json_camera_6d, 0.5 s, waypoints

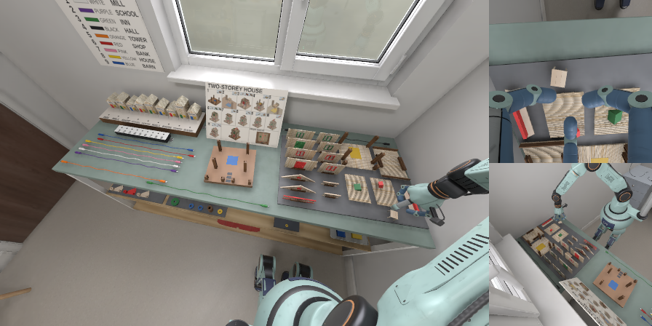R 623 173 653, -1 55 84, -72 -59 37, 35, tips 0 -29 136, 21 12 130, -21 12 130. Base. Camera 1478, 0 -54 -84
{"arm": {"position": [0.623, 0.173, 0.653], "rotation": [-0.698, 0.595, -0.399, -0.716, -0.590, 0.374], "gripper": 0.035, "thumb": [0.000, -0.029, 0.136], "index": [0.021, 0.012, 0.130], "middle": [-0.021, 0.012, 0.130]}, "base": [0.000, 0.000, 0.000]}

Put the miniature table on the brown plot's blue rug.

{"arm": {"position": [0.649, 0.196, 0.674], "rotation": [-0.711, 0.588, -0.385, -0.703, -0.598, 0.386], "gripper": 0.045, "thumb": [0.000, -0.030, 0.132], "index": [0.026, 0.015, 0.132], "middle": [-0.026, 0.015, 0.132]}, "base": [0.000, 0.000, 0.000]}
